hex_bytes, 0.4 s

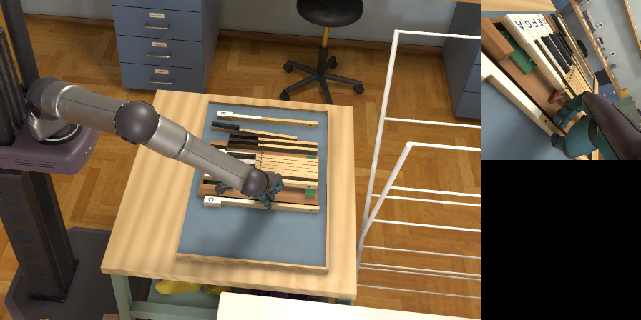R 113 1415 1207, 30 95 -3, 9 0 100, 15, tips 15 33 124, 23 62 125, 6 62 125, -10 41 66, -21 39 60. Base. Camera 1456, 1 72 70, 100 -2 0

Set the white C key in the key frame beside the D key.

80D78880C800800800D51800800800800800800800800800800800800800800800800800800
